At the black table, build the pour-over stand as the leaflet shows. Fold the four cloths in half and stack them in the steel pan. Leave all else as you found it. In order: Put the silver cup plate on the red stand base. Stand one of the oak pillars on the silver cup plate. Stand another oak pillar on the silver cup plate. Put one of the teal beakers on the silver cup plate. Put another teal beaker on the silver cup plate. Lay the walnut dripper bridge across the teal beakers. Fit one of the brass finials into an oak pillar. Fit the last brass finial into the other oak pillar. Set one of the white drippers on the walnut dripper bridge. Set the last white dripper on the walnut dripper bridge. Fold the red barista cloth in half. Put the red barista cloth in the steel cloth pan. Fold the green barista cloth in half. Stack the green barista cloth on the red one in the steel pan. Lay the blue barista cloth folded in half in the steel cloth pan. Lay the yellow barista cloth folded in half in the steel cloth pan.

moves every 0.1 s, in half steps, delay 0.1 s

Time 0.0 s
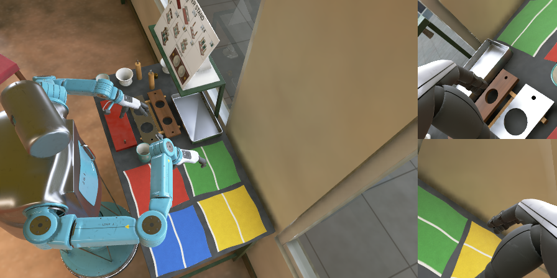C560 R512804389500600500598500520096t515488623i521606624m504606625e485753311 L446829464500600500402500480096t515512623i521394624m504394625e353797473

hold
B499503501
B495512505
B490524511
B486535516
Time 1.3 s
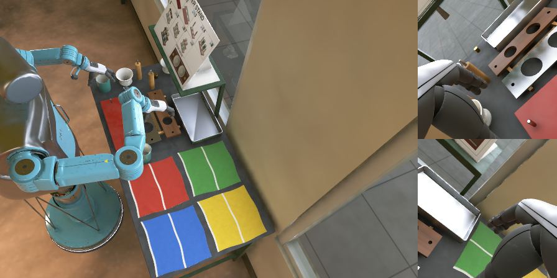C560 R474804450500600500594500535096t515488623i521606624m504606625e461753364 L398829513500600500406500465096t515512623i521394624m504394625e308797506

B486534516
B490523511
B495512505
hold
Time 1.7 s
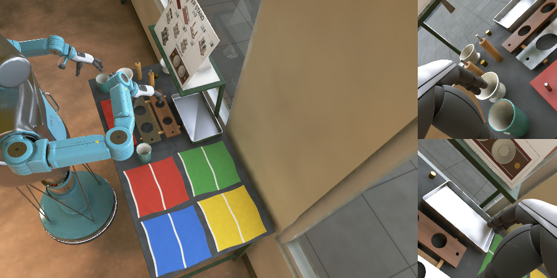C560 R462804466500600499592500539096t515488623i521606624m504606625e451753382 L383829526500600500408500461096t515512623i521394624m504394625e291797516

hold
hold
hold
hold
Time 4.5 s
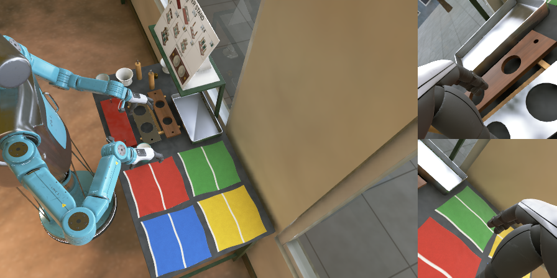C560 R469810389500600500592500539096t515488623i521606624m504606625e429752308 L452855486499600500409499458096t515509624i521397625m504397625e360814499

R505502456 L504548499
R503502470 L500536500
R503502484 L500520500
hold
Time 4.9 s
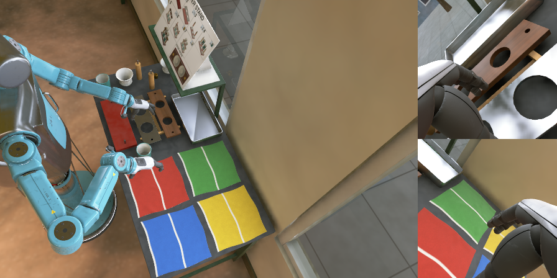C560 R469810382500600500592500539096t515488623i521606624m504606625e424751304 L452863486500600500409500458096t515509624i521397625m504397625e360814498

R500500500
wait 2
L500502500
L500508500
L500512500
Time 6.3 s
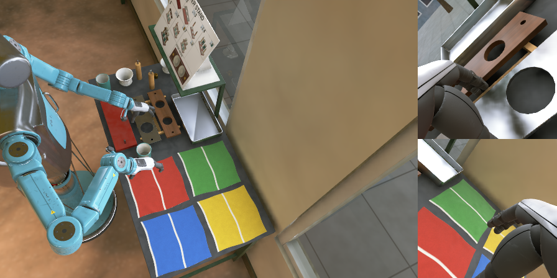C560 R469810382500600500592500539096t515488623i521606624m504606625e423751304 L452868486501600501409501458096t515509624i521397625m504397625e359815497

L500512500
L500510500499500498500
hold
hold
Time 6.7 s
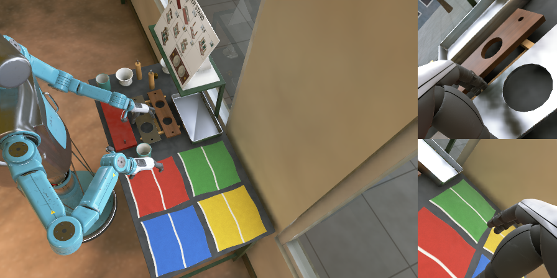C560 R469810382500600500592500539096t515488623i521606624m504606625e423751304 L452871486501600500409501458096t515509624i521397625m504397625e359816496

hold
Lt500492501i500507501m500505500
hold
Lm500505500
Lt500501500i500499500m500505500
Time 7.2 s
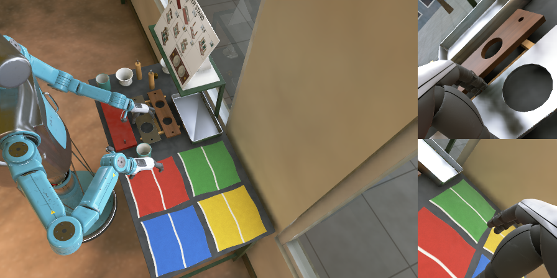C560 R469810382500600500592500539096t515488623i521606624m504606625e423751304 L452871486502600500409502458088t515504624i521401625m504400625e359816496

Lt500493501i500504501m500502500
Lt500475501i499516502m500507500
Lt501459498i499527501m500513500
Lt502454496i499530500m500516500
Lt502455495i499530500
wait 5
L500490500
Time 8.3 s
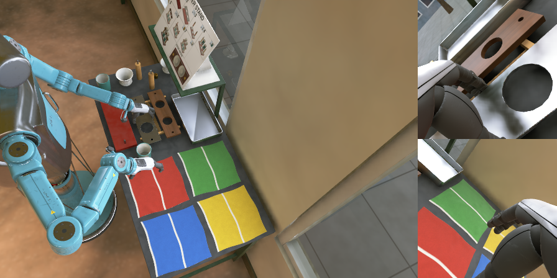C560 R469810382500600500592500539096t515488623i521606624m504606625e423751304 L452871486502600500409502458084t515501625i521403626m504403625e359816496

L500478500
L502464499
L500454500
L496448499
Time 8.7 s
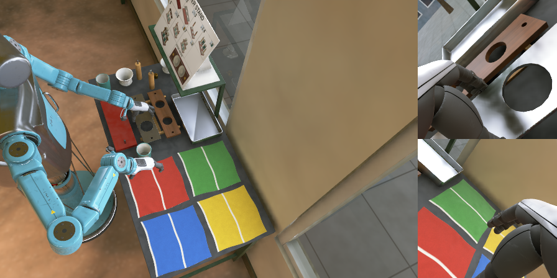C560 R469810382500600500592500539096t515488623i521606624m504606625e423751304 L452866486502600500409502458084t515501625i521403626m504402625e359816497

L489448497
L473460494
L459474490e471506516
L452488488501502502500
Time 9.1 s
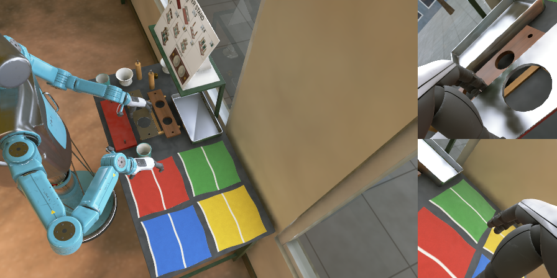C560 R469810382500600500592500539096t515488623i521606624m504606625e423751304 L447856485502600500409502458084t515501625i521403626m504402625e355816500

L450496489
L448500487
L448500487
L448498487
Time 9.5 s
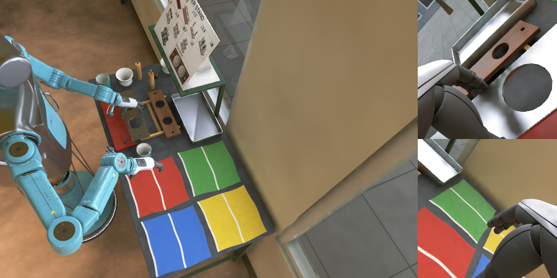C560 R469810382500600500592500539096t515488623i521606624m504606625e423752304 L438856483501600501409502459084t515501625i521403626m504402625e349817502

L448498489500502500500
L448498489
L450500489
L456502489
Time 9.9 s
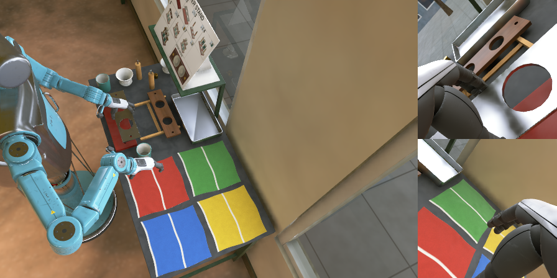C560 R469810382500600500592500539096t515488623i521606624m504606625e423752304 L427856481502600501408502460084t515501625i521403626m504402625e339819503

L463504491e471498507
L477510493
L489512497
L497508499
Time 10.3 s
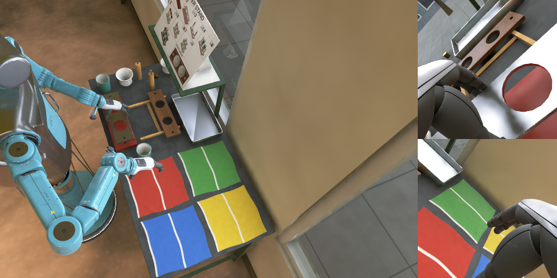C560 R469810382500600500592500539096t515488623i521606624m504606625e423751304 L420858479502600501408502460084t515501625i521403626m504402625e333819504

L500502500
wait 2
L500500500
L500504500
L500508500500502500500
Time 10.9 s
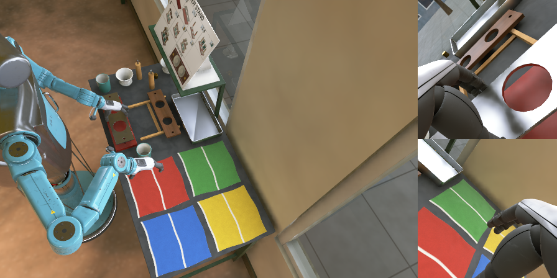C560 R469810382500600500592500539096t515488623i521606624m504606625e423751304 L420859479501600501408502460084t515501625i521403626m504402625e332819503

L500508500
L500508500
L500510500502500499500
L500510500
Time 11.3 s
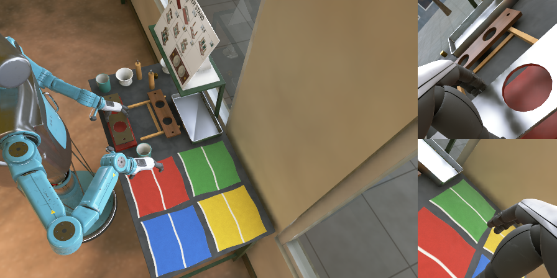C560 R469810382500600500592500539096t515488623i521606624m504606625e423751304 L420861479501600501408501461084t515501625i521403626m504402625e332819503

L500510500
L500510500
L500510500
L500510500
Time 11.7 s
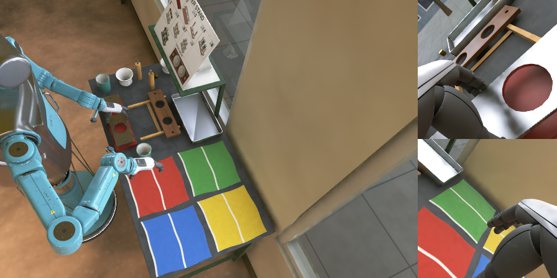C560 R469810382500600500592500539096t515488623i521606624m504606625e423751304 L420864479502600501408502461084t515501625i521403626m504402625e331819503

L500510500
L499510498
L499510498
L500510500
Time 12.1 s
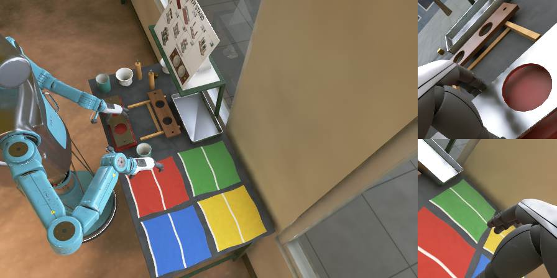C560 R469810382500600500592500539096t515488623i521606624m504606625e423751304 L420866479502600501408502461084t515501625i521403626m504402625e331819502

L500510500
L500508500
hold
L500498500
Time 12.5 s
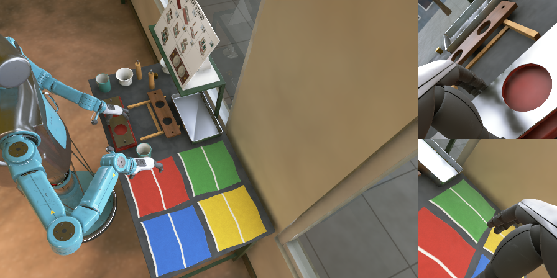C560 R469810382500600500592500539096t515488623i521606624m504606625e423751304 L420867479501600501408502461084t515502625i520403626m504403625e331819502

hold
hold
hold
hold
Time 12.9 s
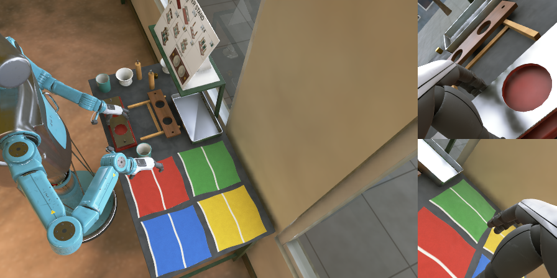C560 R469810382500600500592500539096t515488623i521606624m504606625e423751304 L420867479501600501408502461084t515501625i520403626m504403625e331820502

hold
L500500500
L500502500
L497504499
L497506499
L497508499
hold
hold
L500498500
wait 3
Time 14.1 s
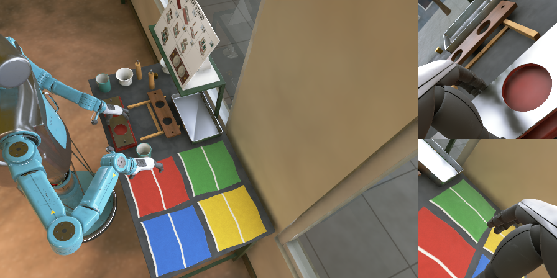C560 R469810382500600500592500539096t515488623i521606624m504606625e423751304 L420867479501600501408502461084t515501625i520403626m504403625e331820502

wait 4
L500500500500500500500t501468499i500521501m500511500
Lt500491501i500506501m500503500
Lt500501500i500499500m500499500
Lt500501500i500499500m500498500
Lt500501500i500498500m500498500
Lt500501500i500498500m500497500
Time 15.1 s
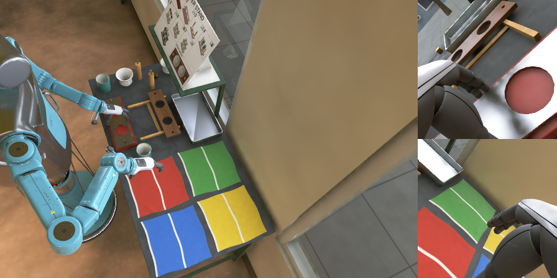C560 R469810382500600500592500539096t515488623i521606624m504606625e423751304 L420867479501600501408502461088t515504624i521401625m504401625e331820502

Lt500504500i500495499m500495500
Lt500506499i500497499
Li500498500
Li500499500
hold
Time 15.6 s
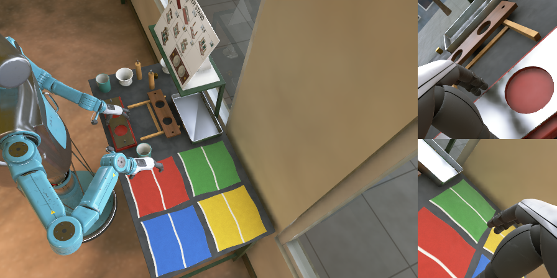C560 R469810382500600500592500539096t515488623i521606624m504606625e423751304 L420867479501600501408502461096t515510624i521397625m504396625e331820502

hold
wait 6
L500488500t500499500m500501500
L500472500498500501500t500498501i500502501m500502500
L504454505
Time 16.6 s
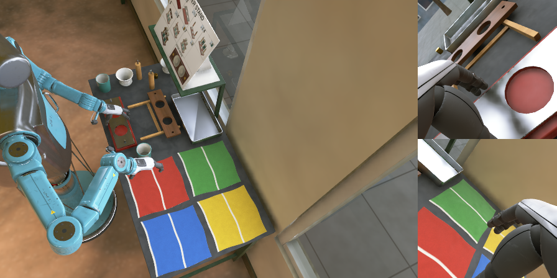C560 R469810382500600500592500539096t515488623i521606624m504606625e423751304 L420867479501600501408502461096t515510623i521396625m504396625e331820502

L513444515499500503500t500496501i500504501m500502500
L531450532t500494501i500501500
L548466550t500483503i500506502m500505501
L557482559t500498500i501498499m500504500
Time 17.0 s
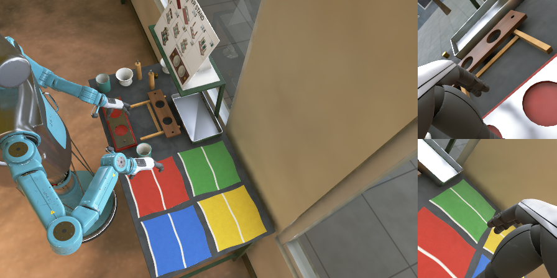C560 R469810382500600500592500539096t515488623i521606624m504606625e423751304 L423857482500600500408500461091t515506625i521402627m504398625e335818504

L559490561t500500499m500504500
L559492561i500498498m500503499e544480526
L560492563t500500499i500502499m500504500
L558494563t500498500i500503500m500504500
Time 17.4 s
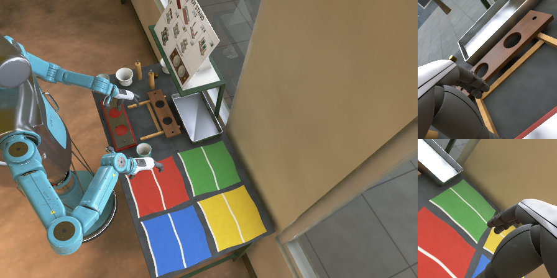C560 R469810382500600500592500539096t515488623i521606624m504606625e423751304 L435854494500600500408500461084t515501625i521402626m504403625e344815509

L558494561t500496500i500505500m500505500
L559494561i500505500
L559494561t500496500m500504500
L559492561t500498500i500501500m500501500
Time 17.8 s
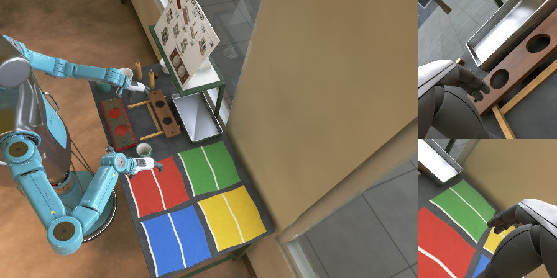C560 R469810382500600500592500539096t515488623i521606624m504606625e423751304 L449852509500600500408500461074t515498625i521408625m504409625e356809513

L558492561t500489500i500507500m500504500
L552496565t500499500i500502500m500502500
L542498571t500497500i500504500m500504500
L521502577t500494500i500505500m500504500
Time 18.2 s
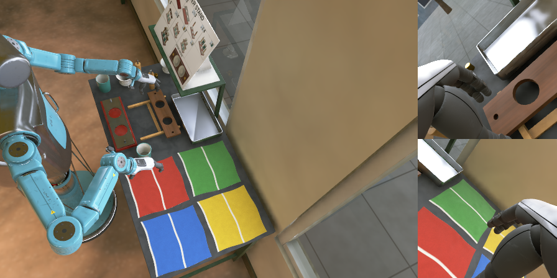C560 R469810382500600500592500539096t515488623i521606624m504606625e423751304 L460851520500600500408500461064t515491625i521413626m504412625e364804514

L500506580t501483499i500511500m500506500
L485508572t500499500i500501500m500501500
L479508559t500497500i500503500m500502500
L482508543t500503500i500500499
